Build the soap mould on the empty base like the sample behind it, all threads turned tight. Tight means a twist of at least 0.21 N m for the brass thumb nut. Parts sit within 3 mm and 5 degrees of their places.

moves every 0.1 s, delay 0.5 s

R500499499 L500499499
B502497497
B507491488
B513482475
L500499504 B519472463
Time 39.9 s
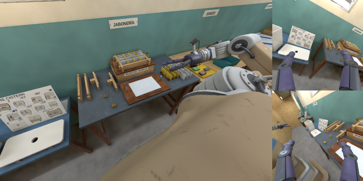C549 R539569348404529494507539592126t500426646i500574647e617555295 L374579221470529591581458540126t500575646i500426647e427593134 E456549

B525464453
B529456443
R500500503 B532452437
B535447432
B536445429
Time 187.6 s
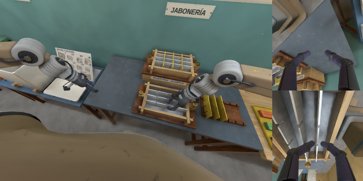C557 R550630306466594505473495404016t500483646i500516646e614548269 L432623332527594521437500577040t500529646i500472647e369540290 E515557

R527494499500518499500
R528494499501519499500
R527495498501518499500
R528495498500518499500
R527497499500518499500
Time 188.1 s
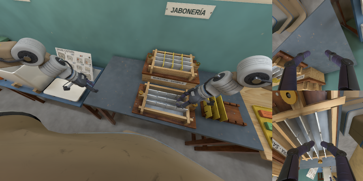C557 R563623306470594516445496417016t500483646i500516646e623543261 L432622332527594521437500577040t500529646i500472647e369540291 E515557

R527498499500519499500
R527499499500519499500
R526500499501518499500
R526502499501518499500
R527504499500518499500
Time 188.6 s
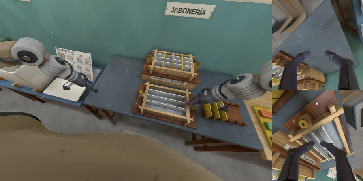C557 R578621307478594525420498440016t500483646i500516646e629542251 L432622332527594522437500577040t500529646i500472647e369540291 E515557

R527505499500518499500
R527506499501519499500
R527508499501519499500
R526509499500518499500e501502497
R526509499500518499500e501500498
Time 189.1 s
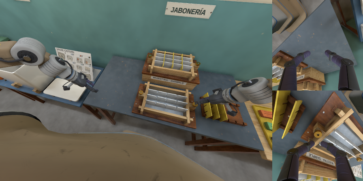C557 R593622307490594531404499471016t500483646i500516646e633543245 L432622332527594522437500577040t500529646i500472647e369540291 E515557

R525509499501517499500
R522508499501515499500
R518506499500512499500
R512504499500509499500
R507502500500505500500
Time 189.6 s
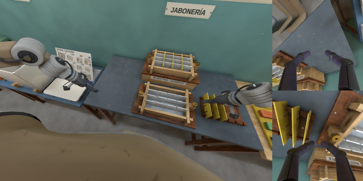C557 R608628307502594533400500506016t500483646i500516646e634545241 L432623332527594522437500577040t500529646i500472647e369540291 E515557

R503500499500502500500
hold
R500498499
hold
R500500499
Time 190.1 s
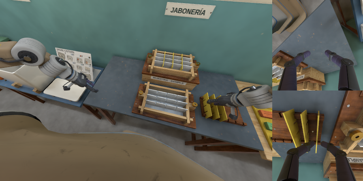C557 R616631307509594532403501525016t500483646i500516646e634546240 L432623332527594522437500577040t500529646i500472647e369540291 E515557

R500504499
R500509498
R499513498
R499514499501500501500
R500513499
R501510499
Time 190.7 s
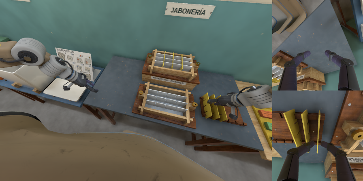C557 R617632307510594532403501526016t500483646i500516646e634547240 L432623332527594522437500577040t500529646i500472647e369540291 E515557

R500505499
hold
hold
Rt500505500i500495500
hold
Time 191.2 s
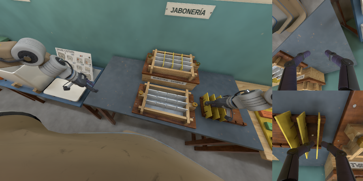C557 R617639307509594532403500526016t500483646i500516646e634550240 L432623332527594522437500577040t500529646i500472647e369540291 E515557

Rt500506500i500495500
Rt500505500i500495500
Rt500505500i500495500
Rt500505500i500495500
Rt500505497i500492496
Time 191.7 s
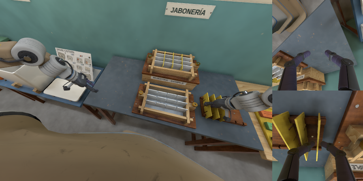C557 R617640307509594533403500526009t500487646i500513647e634550240 L432623332527594522437500577040t500529646i500472647e369540291 E515557

Rt500515491i500478487
Rt500524485i500466477
Rt500525484i500464475
R500498498
R500493498
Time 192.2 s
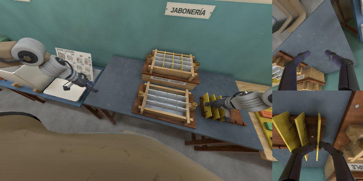C557 R617640307509594533403500526000t500492647i500509647e634550240 L432623332527594522437500577040t500529646i500472647e369540291 E515557

R500488499t500524485
R500483500
R500480499
R500481499
R500484499
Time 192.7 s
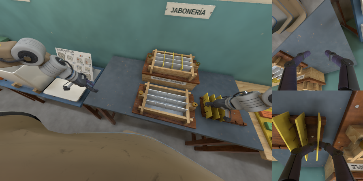C557 R617639307509594533403500526000t500494645i500508646e634550240 L432623332527594522437500577040t500529646i500472647e369540291 E515557

R500491499
hold
hold
hold
hold
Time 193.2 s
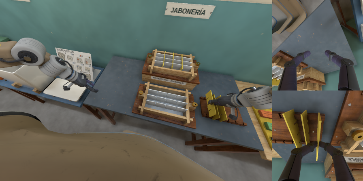C557 R617630307509594533403500526000t500494645i500508646e635546239 L432623332527594522437500577040t500529646i500472647e369540291 E515557

R499499499
hold
R499499499
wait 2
R494492500
R487485501
R477477502
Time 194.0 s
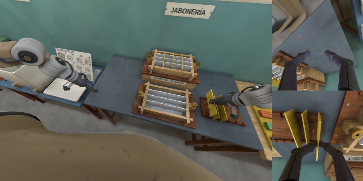C557 R616630307509594533403500526000t500494645i500508646e635546239 L432623332527594522437500577040t500529646i500472647e369540291 E515557

R468473503e490487523
R459476504499500501500e485482531
R451481506e478476539 Le501500502
R446485506499500501500e471471543
R446489506499500501500e464470543
R445492506e461475540
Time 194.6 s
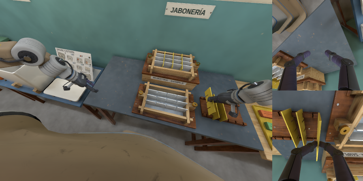C557 R607622308509594533403500526000t500494645i500508646e632542245 L432622332527594522437500577040t500529646i500472647e369540291 E515557

R445494506499499501500e458485537
R445494505499499502500e453484533
R446495506e454487528
R446495506e453494525
R445495506500500502500e454499521
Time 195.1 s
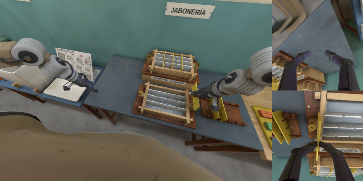C557 R580615312507594532403499526000t500494645i500508646e617529266 L432623332527594521437500577040t500529646i500472647e369540291 E515557

R447496505e452499517
R451498504499499501500e454493511
R464506503e462500508
R478515502e477510506
R491516500501500501500e489512504
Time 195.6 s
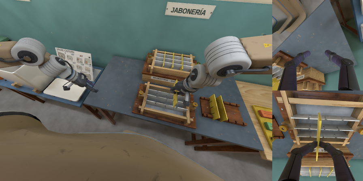C557 R550613316505595531403497525000t500494645i500508646e592523281 L432623332527594522437500577040t500529646i500472647e370540291 E515557

R499511499
R501505498
hold
hold
hold
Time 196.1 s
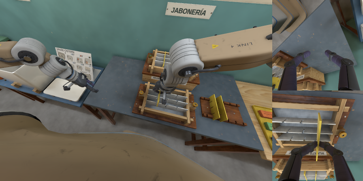C557 R533618318505595530403497525000t500494645i500508646e575525285 L433623332527594522437500577040t500529646i500472647e370540291 E515557

hold
hold
hold
R502498498
hold
hold
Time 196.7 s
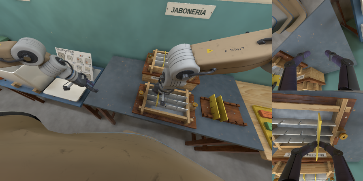C557 R533619318504595530403496525000t500494645i500508646e575526286 L433622332527594522437500577040t500529646i500472647e370540291 E515557

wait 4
R500501499500500501500
R500504499
R501507499500500501500t500523486i500464474
R500509498
R500509498
R501508499
